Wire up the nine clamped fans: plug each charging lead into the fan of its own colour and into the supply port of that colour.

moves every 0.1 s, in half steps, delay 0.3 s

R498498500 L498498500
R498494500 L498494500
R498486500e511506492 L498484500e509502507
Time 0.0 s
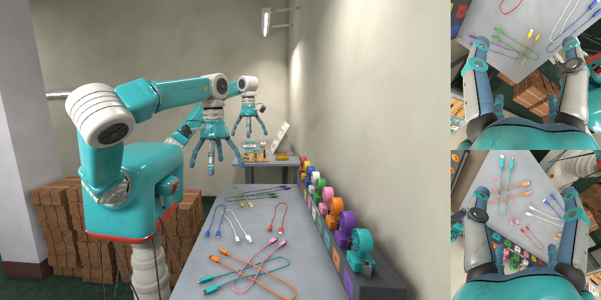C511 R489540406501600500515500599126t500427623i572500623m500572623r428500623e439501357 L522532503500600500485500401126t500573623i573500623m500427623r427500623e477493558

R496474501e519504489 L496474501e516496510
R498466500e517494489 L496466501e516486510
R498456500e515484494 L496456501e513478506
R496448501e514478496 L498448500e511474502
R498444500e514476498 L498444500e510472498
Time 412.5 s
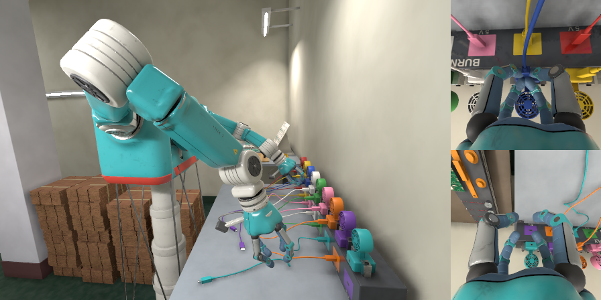C511 R522581360534594500568475569035t500476623i524500623m500524623r476500623e456483336 L581588498568572486465549579007t500514620i513500620m500494617r495500616e518537572

L514496500499500494500i461499457
L516494500499500492500t500472477i461499457m500530468
L516496500499500490500i461499457r528500469
L518496498498500488500t500471475i461500458
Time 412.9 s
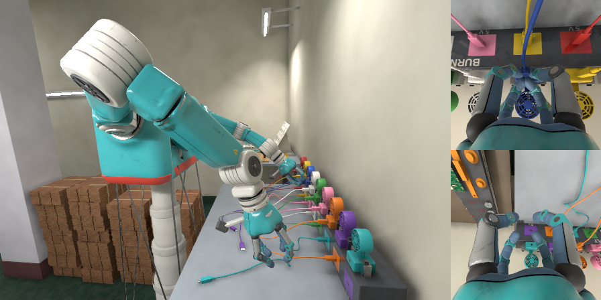C511 R522581360534594500568475569035t500476623i524500623m500524623r476500623e456483336 L581588498569571486465550579006t500513620i513500620m500495616r496500615e518537572

L522496497498500488500
L522496497499500490500
L524496497
hold
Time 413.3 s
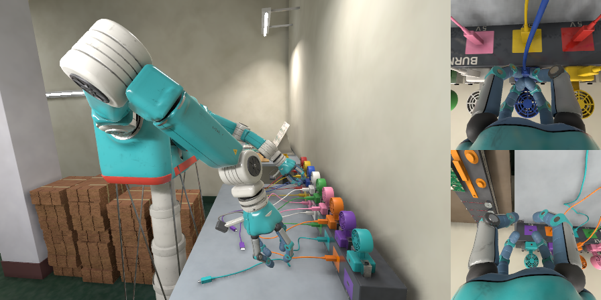C511 R521581360535594499568475569035t500476623i524500623m500524623r476500623e456483336 L582588498572567485468552579005t500513619i513500620m500495616r496500615e517539572

hold
R510502529500514498500 L510496501500500498500t500484490i475500483m500518486r517500486
R514504563499528494500 L498496502t500501500i499500500m500501500r501500500
R519504582496540488500 L496496502500500500500t500502500i501500500m500499500r499500500
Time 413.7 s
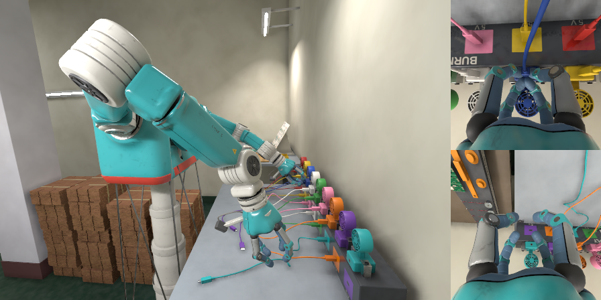C511 R521581360535594499568475569035t500476623i524500623m500524623r476500623e456483336 L582588498574566485469553579005t500513619i513500620m500495616r496500615e517539572

R515502587496548486500 L494494503t500501500m500501500
R514500593496554484500 L480482505t500500499i500500499m500500499r500500499
R517502597494558483500 L461468507t500501500i501500499m500499499r499500499
R517502597490562485500e600546590 L437456514501502506500t500509501i509500500m500489502r487500503e494472535
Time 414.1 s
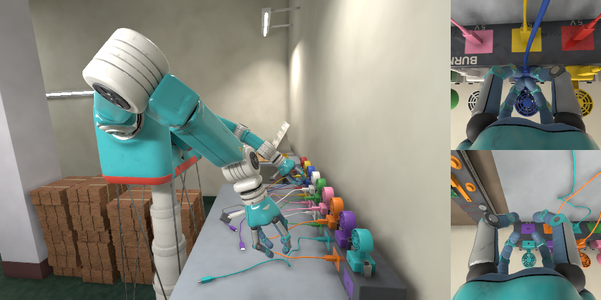C511 R525582373539592490581472552035t500476623i524500623m500524623r476500623e467489340 L581588498573566485469553579011t500516620i515500621m500492617r494500617e516539573

R514504593488562485500e598544606 L425454526502506516500t500510503i511500502m500485504r484500505
R506506594486562486500e586548620 L433466557505510522500m500485505r483500506
R490514592486562488500e568558620 L447484588507510523500t500504502i506500502m500489504r488500504
R466522583485560492500e549562615 L461498606507510525500t500503501
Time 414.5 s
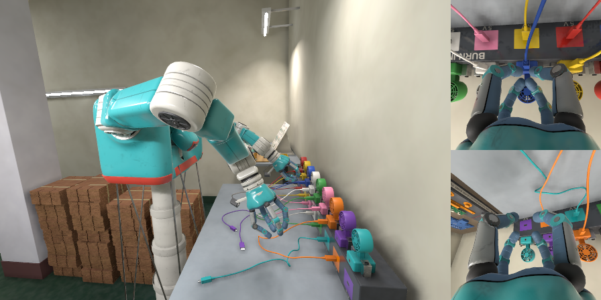C511 R528583391540587470591465521035t500476623i524500623m500524623r476500623e482496353 L574582500572567484469552579015t500518620i517500620m500489617r491500617e515536577

R444528568485558492500 L470502611508512527500t500499501i499500501m500499501r499500501
R432532549485552494500e517556583 L474504610508512527500t500492497i488500496m500511496r512500496
R428534536487546496500e512530575 L474504610508512527500t500497500i498500500m500502500r502500500
R435530525490536497500e511506569 L474506608509510525500t500488495i483500493m500517493r517500493
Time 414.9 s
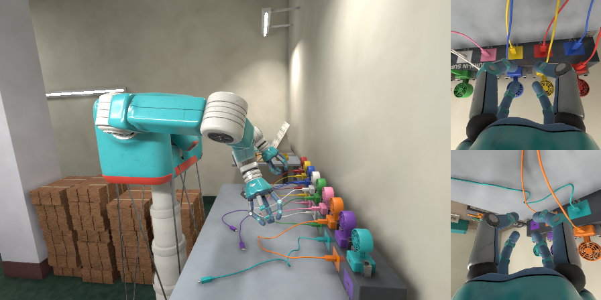C511 R525587411525578443587456479035t500476623i524500623m500524623r476500623e499512383 L561579520556581483466541585039t500527623i527500623m500474623r474500622e505519598

R444524519492526499500e508500560 L477504602509510521500t500503502i504500502m500496502r495500502
R465514511496516501500e504496534 L479504587506508515500
Re502498512 L484502567503504510500
R498498500500500500500 L491500538503502506500
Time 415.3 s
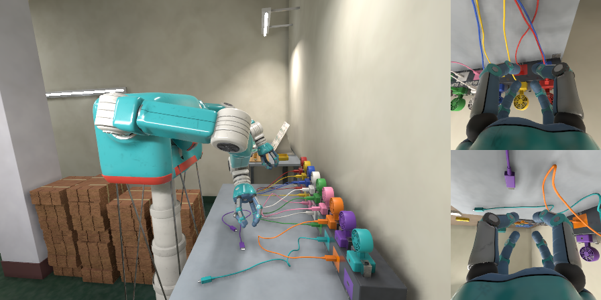C511 R511595418508572431576451458035t500476623i524500623m500524623r476500623e501515398 L555581543538591485467529590021t500518621i517500620m500484620r484500620e494505608

R500498500
R500498500
hold
R499498504500498500500t500503500i498500500m500498500r503500500
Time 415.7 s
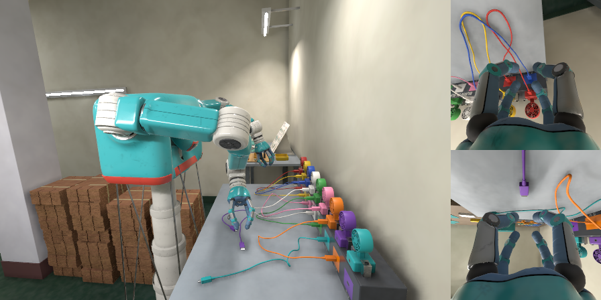C511 R508596419504571430574450455035t500476623i524500623m500524623r476500623e501515399 L552582555532594486468525592034t500524623i523500623m500477623r477500623e490500610

R491498525500486500500t500508497i488500495m500490496r511500496
R482498547500472500500t500502500i498500500m500498500r503500500
R475498560500462500500t500509497i487500495m500488496r512500495
R476498564500456498500t500497501i504500502m500503502r497500502
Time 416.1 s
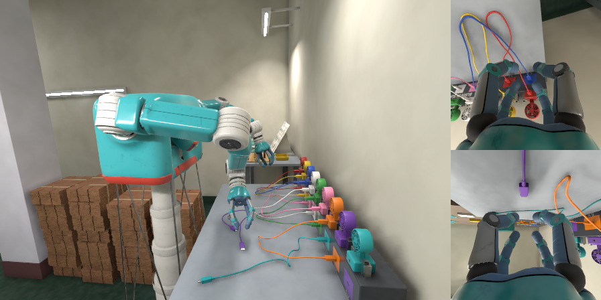C511 R508596420506571430575450456032t500477623i523500623m500523623r477500623e501515400 L552582555531594486468524592035t500524623i524500623m500476623r476500623e490500610

R476498564502456498500t500497501
R476498562502458500500
R477498559500464500500
R481498553500472500500e490522532 L498498500
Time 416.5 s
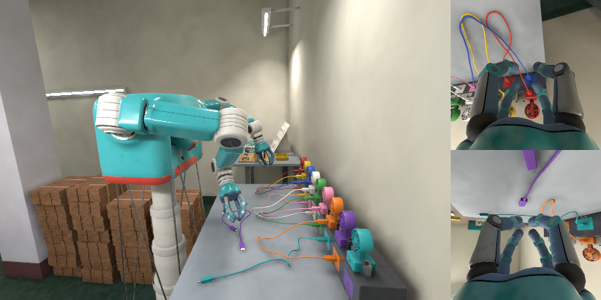C511 R503596435529571436585450483024t500481622i518500622m500518622r482500622e501516413 L552582555531594486468524592035t500524623i524500623m500476623r476500623e490500610

R488496532500486500500r499500500e493524509
hold
R500498500
hold
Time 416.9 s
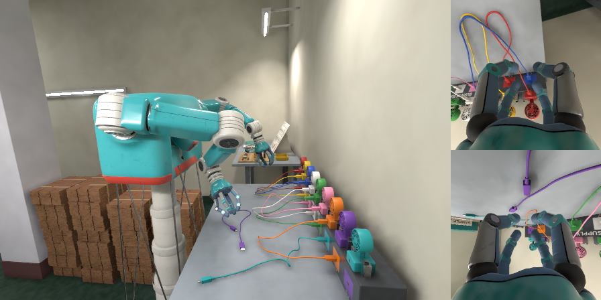C511 R500596445541571443587450500029t500479623i521500623m500521623r479500623e499518420 L552582555531594486468524592035t500524623i524500623m500476623r476500623e490500610

R500504500
R503528494
R505552489
R503558494
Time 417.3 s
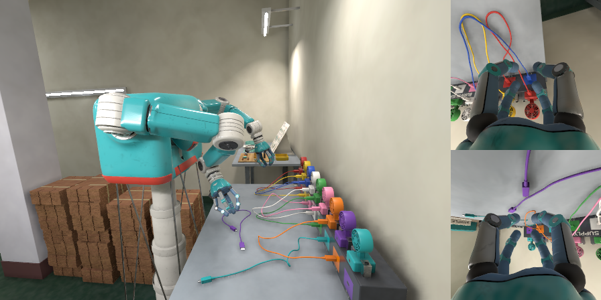C511 R500596446541571443587450501029t500478623i521500623m500521623r479500623e499519420 L552582555531594486468524592035t500524623i524500623m500476623r476500623e490500610

R502548498t500501500r501500500e488540498
R500530500t500507497i489500496m500490496r511500496
R498514498t500502500i498500500m500498500r502500500
R498504500t500509496i486500494m500486494r514500494
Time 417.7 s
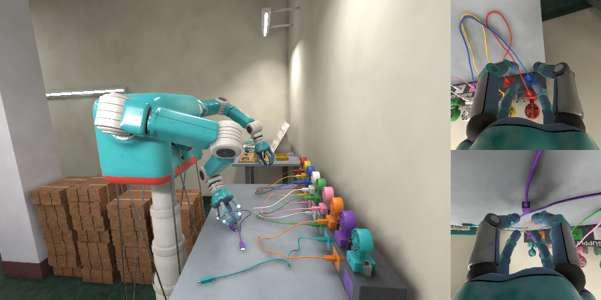C511 R501608444541571443587450501029t500479623i521500623m500521623r479500623e496527420 L552582555531594486468524592035t500524623i524500623m500476623r476500623e490500610

Rt500512494i483500491m500483491r517500491
Rt500508496i488500494m500489494r512500494
Rt500510496i487500494m500492496r508500496
Rt500520488i474500482m500481487r519500486
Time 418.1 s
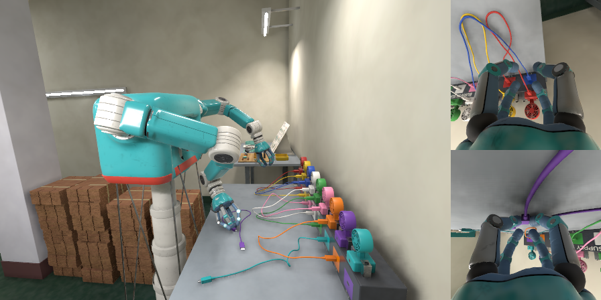C511 R501610444541571443587450501016t500484621i514500621m500513620r488500620e496529420 L552582555531594486468524592035t500524623i524500623m500476623r476500623e490500610

Rt500530477i463500464m500470471r530500470
Rt500530475i462500460m500469468r530500468
R500496500t500530475i460500458m500468467r530500468
R500486498t500530474i460500457m500468466r530500467
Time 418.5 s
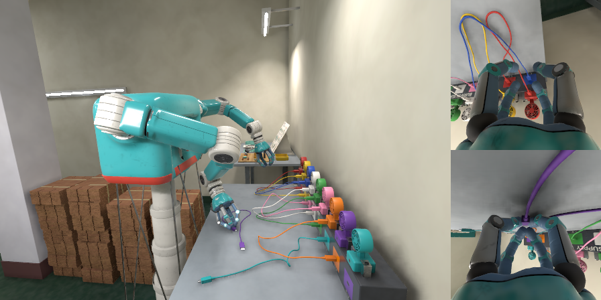C511 R501610444541571443587450501006t500486621i513500621m500506617r496500616e496529420 L552582555531594486468524592035t500524623i524500623m500476623r476500623e490500610

R500472498t500531474i459500456m500468465r530500466
R500460500t500531473i459500454r530500465
R498454500e512462500
R498468500e509468505
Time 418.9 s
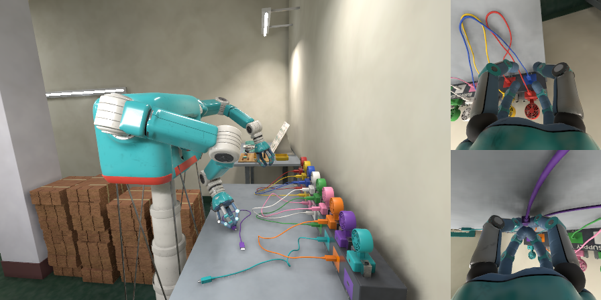C511 R501609444541571443587450501006t500487620i513500621m500505616r497500616e496529420 L552582555531594486468524592035t500524623i524500623m500476623r476500623e490500610

hold
hold
hold
hold
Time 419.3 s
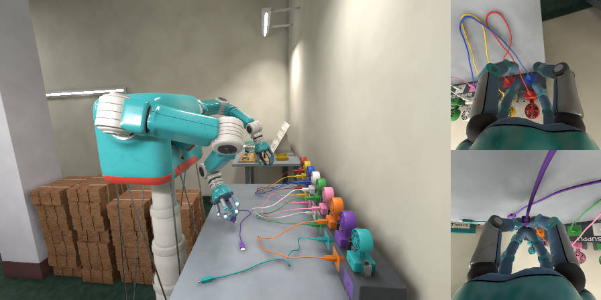C511 R501602444541571443587450501006t500487620i513500621m500505616r497500616e498522419 L552582555531594486468524592035t500524623i524500623m500476623r476500623e490500610

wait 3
R510474485500492500500
R524452465500482500500
R546452438500474500500
R562466417500470500500e516426419
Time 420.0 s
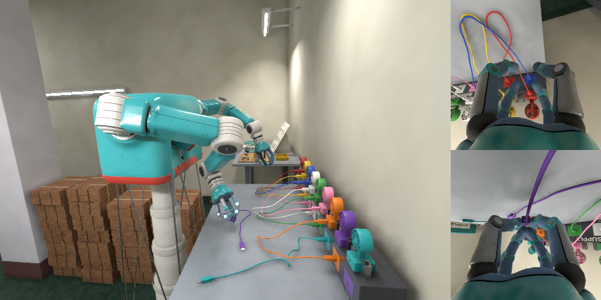C511 R501601444541571443587450501006t500487620i513500621m500505616r497500616e498522419 L552582555531594486468524592035t500524623i524500623m500476623r476500623e490500610

R569472406500466500500e507426412
R568476404500464498500e498428407
R570478404500462498500e488432407
R570478404500460500500e477434404
